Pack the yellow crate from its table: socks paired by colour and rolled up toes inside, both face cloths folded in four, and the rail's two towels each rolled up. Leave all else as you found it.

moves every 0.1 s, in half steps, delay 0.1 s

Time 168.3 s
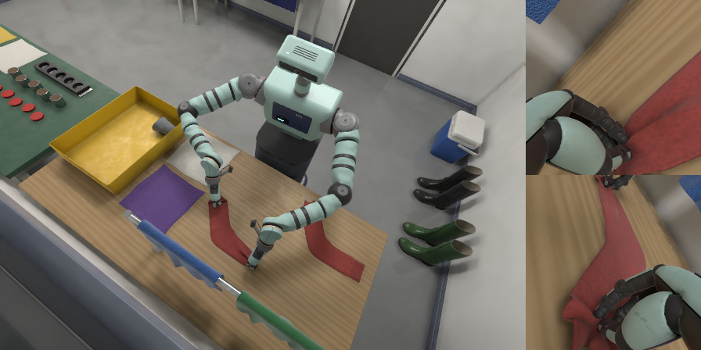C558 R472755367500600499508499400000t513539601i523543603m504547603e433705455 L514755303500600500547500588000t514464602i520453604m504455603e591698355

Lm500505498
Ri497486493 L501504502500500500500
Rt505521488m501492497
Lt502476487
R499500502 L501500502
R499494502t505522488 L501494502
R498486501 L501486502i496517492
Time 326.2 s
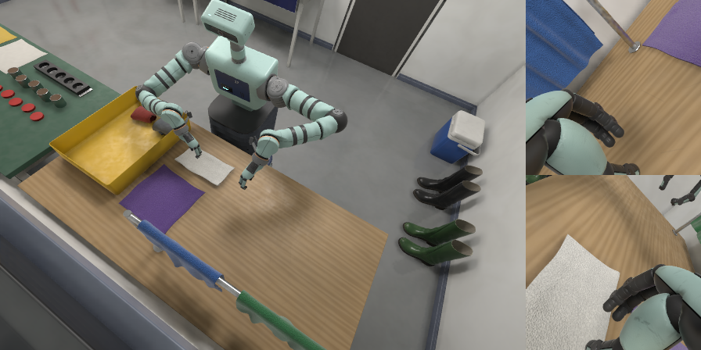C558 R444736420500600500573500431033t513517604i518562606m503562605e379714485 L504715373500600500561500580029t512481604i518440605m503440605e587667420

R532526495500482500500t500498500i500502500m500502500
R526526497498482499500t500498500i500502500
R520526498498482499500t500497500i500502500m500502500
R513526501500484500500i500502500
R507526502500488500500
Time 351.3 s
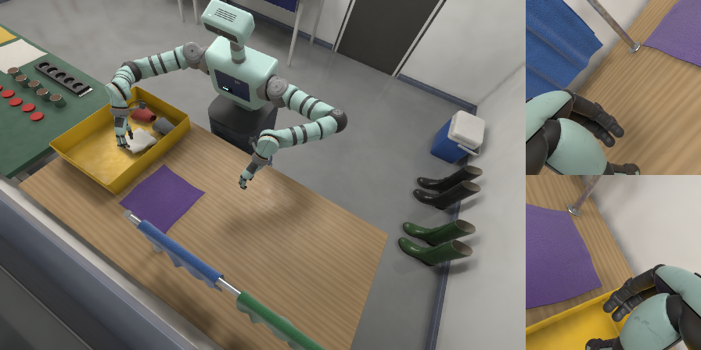C558 R378713412500600501487501401030t513518604i517561606m503561605e363695502 L504715373500600500561500580029t512481604i518440605m503440605e587667420

hold
hold
R492498523500504500500
R484498546500510500500t500501500i500499500m500499500
R477498565500514500500
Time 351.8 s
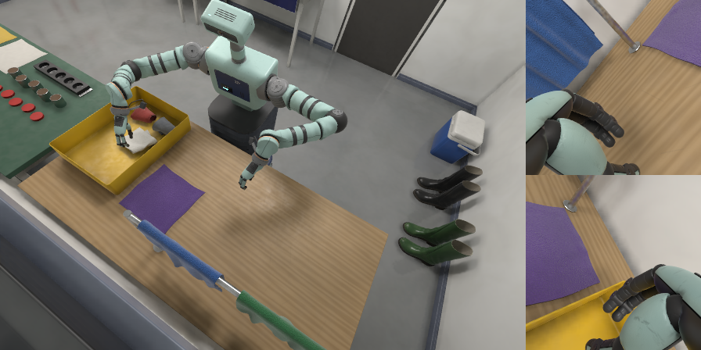C558 R376713417500600500483500401030t513518604i517561606m503561605e361694507 L504715373500600500561500579029t512481604i518440605m503440605e587667420

R472500577500518500500
R471502581500520500500m500499500
R471504581500522500500i500499500
R472504577502522499500t500501500
R474506572501522498500t499500500e499482569
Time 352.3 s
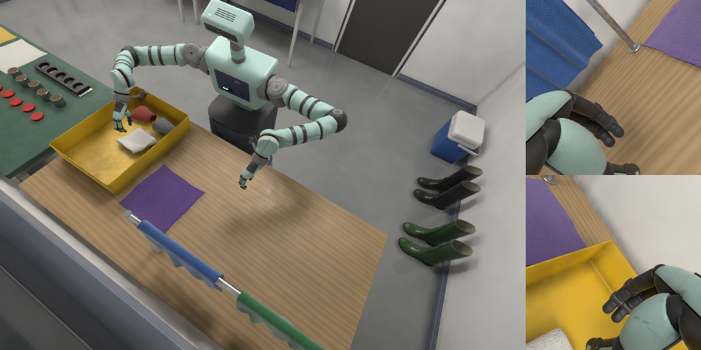C558 R368714437499600500465499406028t513519604i517559605m503559605e357689529 L503715373500600500561500580029t512481604i518440605m503440605e587667420

R477508565501522498500t500504499i500497499m500498499
R479510560502522499500t500501500i500499500m500499500
R484510552500522500500t500503500i500497500m500499500
R486510546500522500500t500500501i501500500
R490510538502520499500t500502500i500498500m500499500
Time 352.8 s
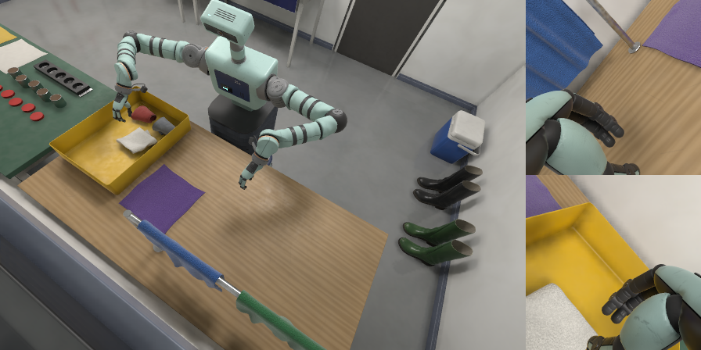C558 R362717452500600499446499416023t513521604i518557605m503558605e358681545 L503715373500600500561500580029t512481604i518440605m503440605e587668420

R494512531502518499500t499500500i500501500
R495518526500512500500t500499500
R498522523500506500500t500499500i500501500
R498528521500504500500
R499534519500504500500t500501500i500499500
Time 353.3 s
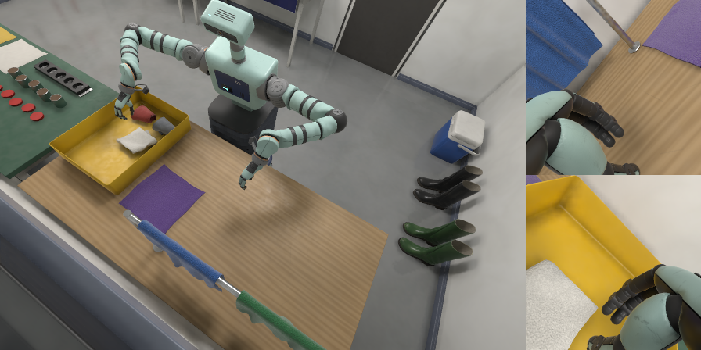C558 R361723459500600500438500422024t513521604i518557605m503557605e360676551 L503715373500600500561500580029t512481604i518440605m503440605e587668420

R500540516500504500500
R500542515500504500500
R499542513500504500500
R500538508
R502530506501502502500m500499500
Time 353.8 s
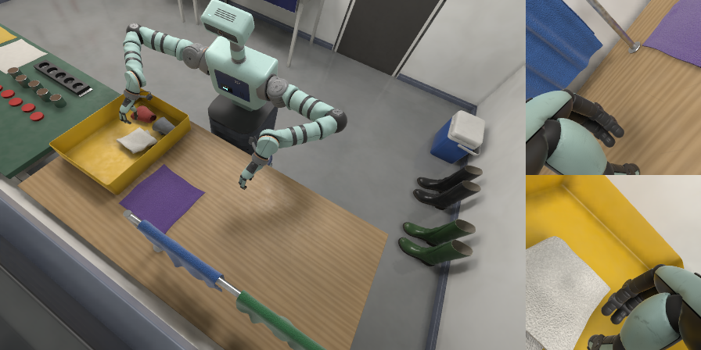C558 R361734462500600499435500424022t513522604i518556605m503557605e361679553 L503715373500600500561500580029t512481604i518440605m503440605e587668420

R501522504
R501510504500502500500
hold
hold
hold
R500506500
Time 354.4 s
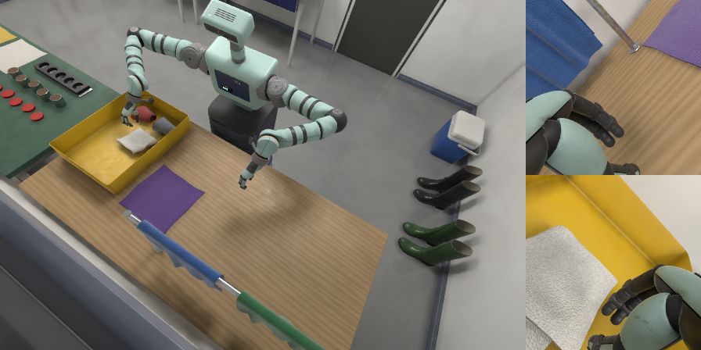C558 R361739463500600500434500425022t513522604i518556605m503557605e360682553 L503715373500600500561500580029t512481604i518440605m503440605e587668420

R499514498500498500500
R497520497
R497524497500498500500
R499524498500498500500
R500522500500498500500
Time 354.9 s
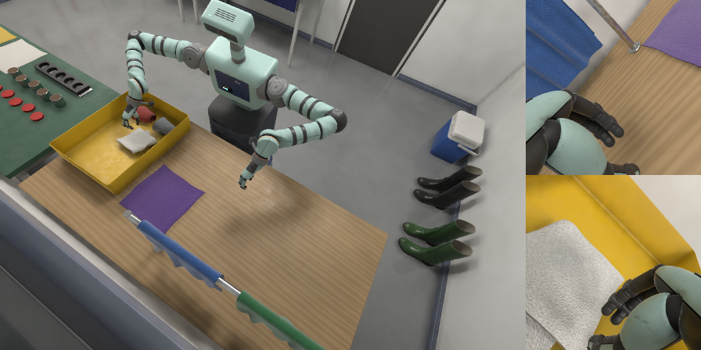C558 R360744461500600500435500424022t513522604i518556605m503556605e360688552 L503715373500600500561500580029t512481604i518440605m503440605e587668420

R500520500500498500500
R500518500500498500500
R500516500500498500500
R501514502
R501512502
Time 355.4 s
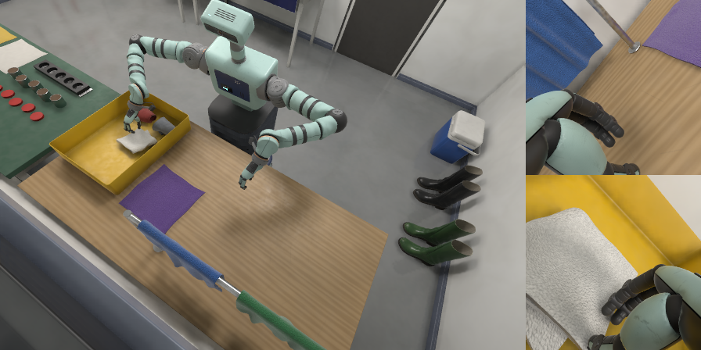C558 R360750461500600500437500423022t513522604i518556605m503556605e360692552 L503715373500600500561500580029t512481604i518440605m503440605e587668420

R501510502
R501508502i500501500
R501506502
hold
hold
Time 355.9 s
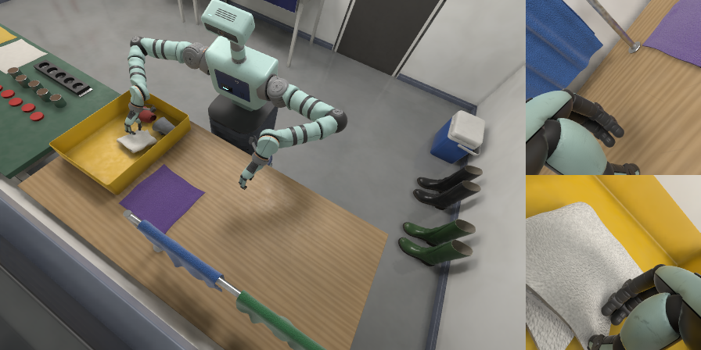C558 R360752461500600500437500423021t513522604i518556605m503556605e360694551 L504715373500600500561500580029t512481604i518440605m503440605e587668420

Rm500501500
Ri500502501
Rm500501501
hold
Rt500502500i500499501m500499501
R501502502t501506499i500497500m500498500
Rt501513497i500492498m500496499
R501502504t501515496i500491497m500495498
Rt501513496i500491497m500495498
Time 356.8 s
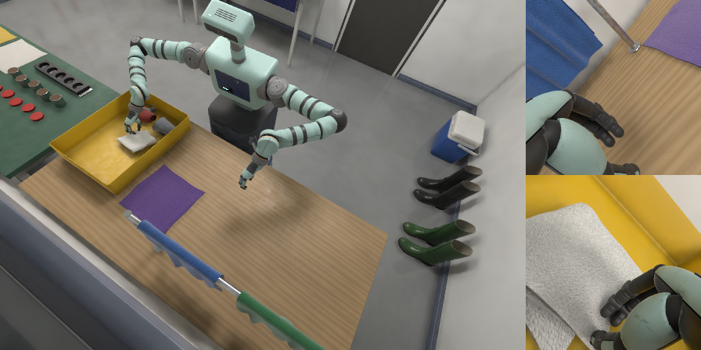C558 R360752461500600500437500423011t513529603i518552604m503553605e360694551 L503715373500600500561500580029t512481604i518440605m503440605e586668420

Rt501512496i500492498
Rt502511496i499492498m500496499
Rt503516493i499489496m500495498
R502502501m500494498
Rt503514494
R501502502t503511496i500491497m501496499
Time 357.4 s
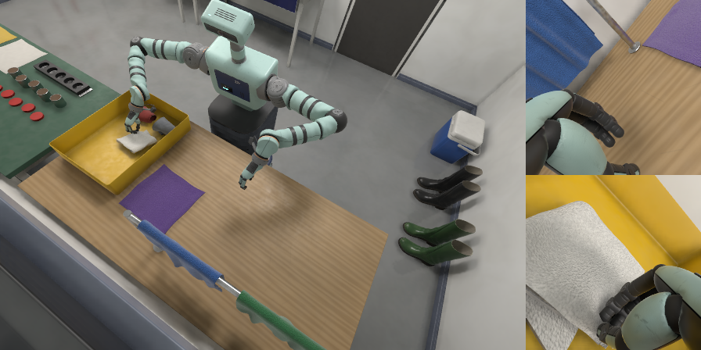C558 R360752461500600500437500423000t512538601i517546603m503548603e360694552 L504715373500600500561500580029t512481604i518440605m503440605e587668420

Rt502506498i500495499
Rt501500501i500498500m500500501
R502502501t501498501i499500500m500501501
Rt501497502i500501501
Rt501496502m500501501
Rt502498502
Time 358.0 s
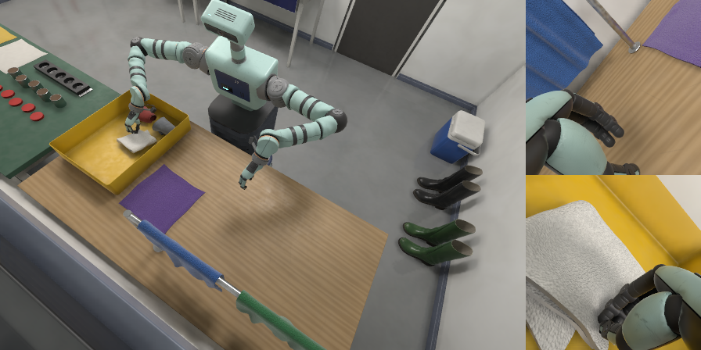C558 R360753461500600500437500423000t512537602i518544604m504547604e360694551 L504715373500600500561500580029t512481604i518440605m503440605e586668420

Rt502503499i500498499m500499500
R501500502t502507497i500496498m500497499
Rt503516492i499490495m500494497
R501502502t504520489i499486493m500492496
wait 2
Rt506517490i500487494
hold
R501498502t503495504i501503503m500498502
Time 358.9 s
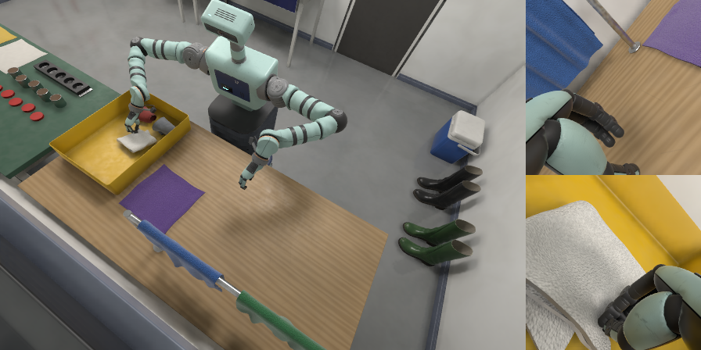C558 R360753461500600500437500423000t510542600i517541602m503545603e360694551 L504715373500600500561500580029t512481604i518440605m503440605e587668420

Ri500503503
Ri500501502m501497501
Rt503501502i500498501m501494500
Rt503503501i500497500
Rt502504500i500497499m500494499
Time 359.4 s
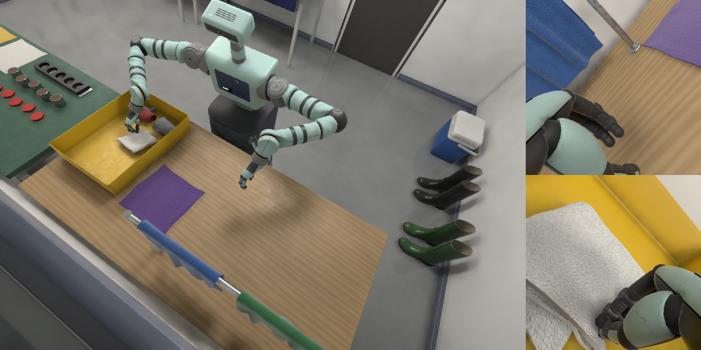C558 R360752461500600500437500423000t510537604i518541605m503543606e360694551 L504715373500600500561500580029t512481604i518440605m503440605e586668420

Rt503514495i499492496m500492496
Rt505526488i498485492m501488493
Rt507533483i497480489m502486492
hold
hold
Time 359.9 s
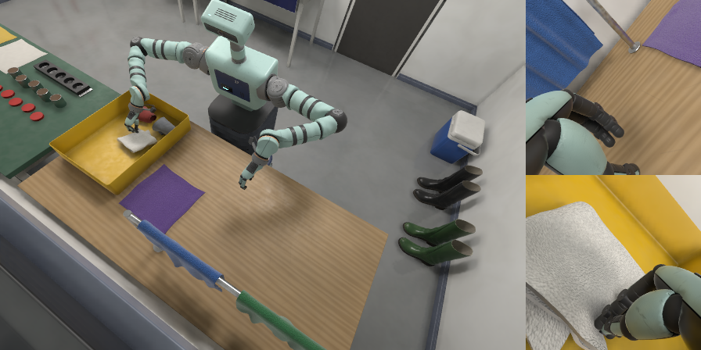C558 R360752461500600500437500423000t510542604i518538604m503541607e360694551 L504715373500600500561500580029t512481604i518440605m503440605e587668420

Rt506529484
R501502502
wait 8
R502496501
R504492501
R506486500500502500500
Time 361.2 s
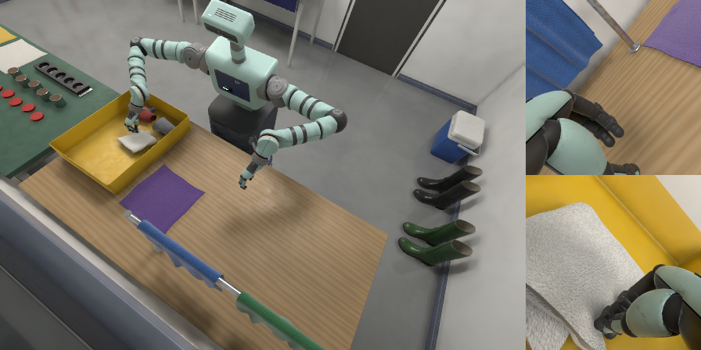C558 R360752461500600500437500423000t510542604i518538604m503541607e360694551 L503715373500600500561500580029t512481604i518440605m503440605e587668420

R508480500
R508478498500502500500
R508476498
R506476498500502500500
R506478498498504501500
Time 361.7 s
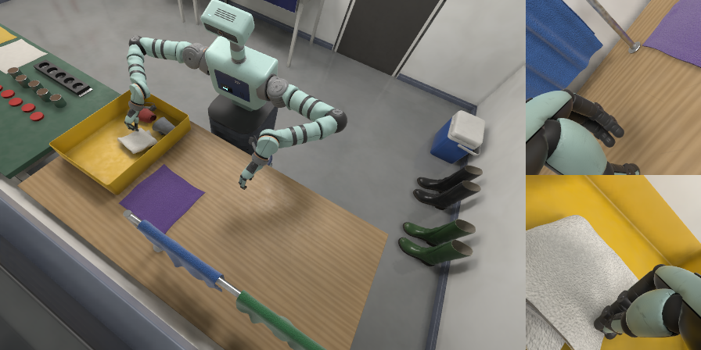C558 R362747460500600500435500424000t511542604i518538604m503541607e359691550 L503715373500600500561500580029t512481604i518440605m503440605e587668420

R506482500
R504488501t502498501i500502501m501499499
R502492501t502495501i500503501m501501499
hold
Rt502497500i500501501
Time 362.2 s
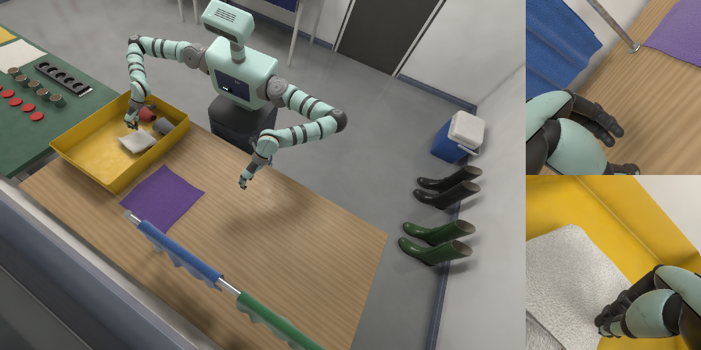C558 R362744459500600500434500425000t510539604i518541605m503543607e359690550 L503715373500600500561500580029t512481604i518440605m503440605e587668420

Rm500499499
Rt501499500
Rt501500499i501500500
R500484500t501499499i501500500m500500499 L487498499
R500464500t501497500i501501500 L466498497t501501500
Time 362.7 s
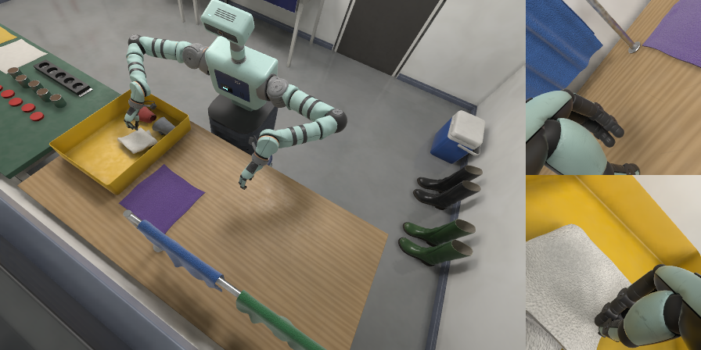C558 R362743459500600500434500425000t511539603i519542605m503543606e359690550 L502715373500600500561500579029t512481604i518440605m503440605e586668419

R499444498500498500500t501491501i500507501m499507500 L448498494
R500432494t500493501i501507501m500503500 L436500493500498500500i500499500m500499500
R501428487502498499500t500491501i500508501m500507500 L427500493
R500430485502498499500t500497500i499503500m500501500 L425502492498498501500
R499440482500496500500t501494500i499505500m500506500 L425504492
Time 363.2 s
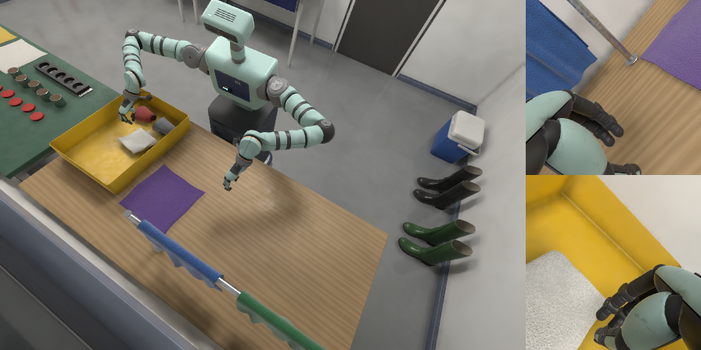C558 R362726457500600501435501424008t511529604i519550606m503549606e359682547 L484716370501600500560499580031t513482604i518439605m503439605e571674407

R500454479t501498500i499502500m500502500 L427504493498498501500t500501500
R505472474500498500500t501494501i500506500m500506500 L431506492
R509488464500498500500t501499500i499500499m501501499 L433508492499498502500
R518496447500496500500t501495500i499505499m501505499 L438508493
R529498427498496501500t501500500i499500500m501500500 L442508493
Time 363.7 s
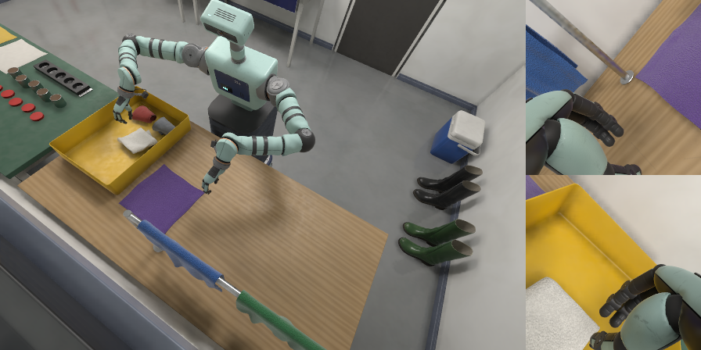C558 R364720447501600501438501422016t512525604i518554605m504554605e357687536 L465718367500600500558500581032t513483604i518439605m503439605e552678400

R533496426499496502500t500496500i500505500m500504500 L452508493500498500500
R532496435t500498500i500501500m500501500 L467506495
R530496444498498501500t500496500i500503500m500503500 L475504499
R528496446t500499500i500501500m500501500 L477504500
R528498444498498501500t500498500i500502500m500502500 L477504498
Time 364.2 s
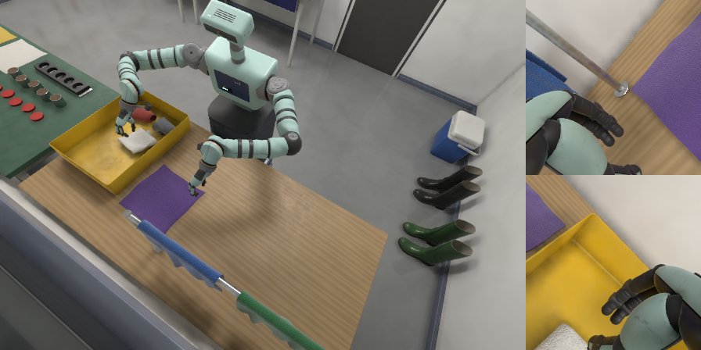C558 R372720429500600501439501420024t513521604i518558605m504557605e359693515 L455721365501600500558499582032t513483604i518439605m503439605e542680399

R529498442t500499500i500501500 L476504496i500499500m500499500
R529498442500498500500t500498500i500502500m500502500 L478504496498498501500
R529498442i500501500 L479504498
R530498444498496501500i500501500 L481504499
R528496446t500499500i500501500m500501500 L483504499t500501500
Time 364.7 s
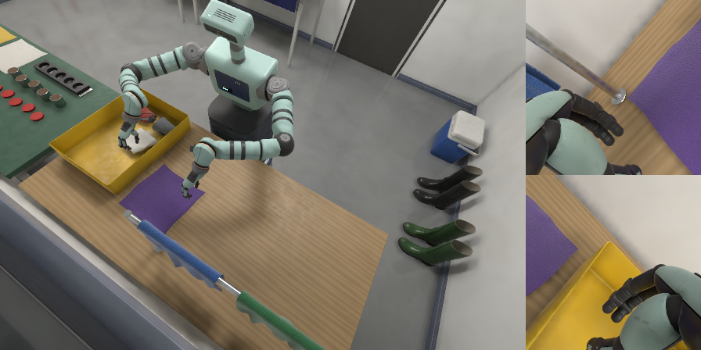C558 R380721412500600501441501419028t512519604i518559605m504560605e365696498 L448723364501600500557500582033t513483604i518438605m503438605e535682398

R527496449t500499500m500501500 L483504499501498502500
R527498447498498501500i500501500 L482506497
R529500440t500498500i500502500m500502500 L478508496
R532500431498496501500i500501500m500501500 L476512494
R529500440498496501500t500498500i500502500m500502500 L475514492
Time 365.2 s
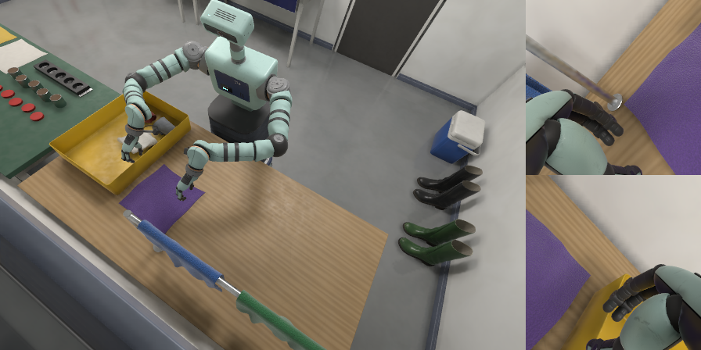C558 R388721395500600501443501418031t512518604i518561605m504561605e375696482 L442726362500600500556500583033t513484604i518438605m503438605e529684399

R517500458498496501500 L477514492498498501500
R509504474 L480514495
R504510484 L482516497
R501518489 L484520494
R501526489 L484522494
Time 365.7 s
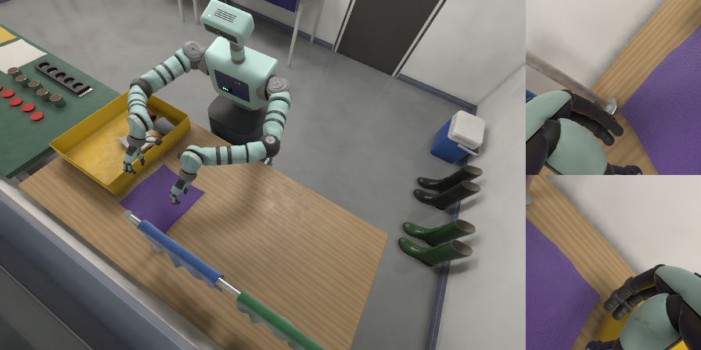C558 R390724387500600501445501417034t512517604i518563605m504563605e380697476 L436731360500600500556500583034t513484604i518438605m503438605e522687400

R502534491 L484526494
R502540493 L486528496
R502546493 L489530497
R501548496 L491530496
R501548498 L493530498
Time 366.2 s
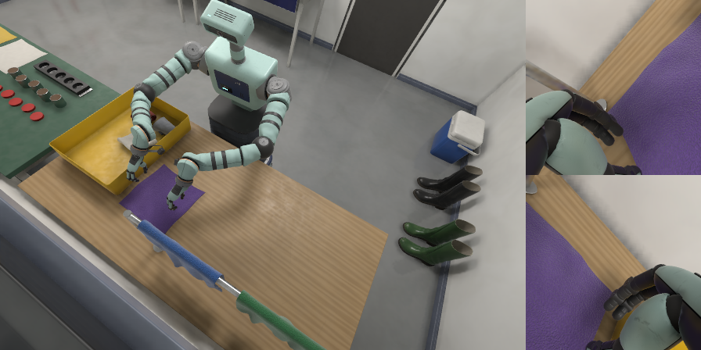C558 R390735384500600501445501417034t512517604i518563605m504563605e382701475 L433739358500600500556500583034t513484604i518438605m503438605e517691401

R502544499 L496528499
R502536501 L498522499
R501526502 L500516500
R501516502 L501508502
hold
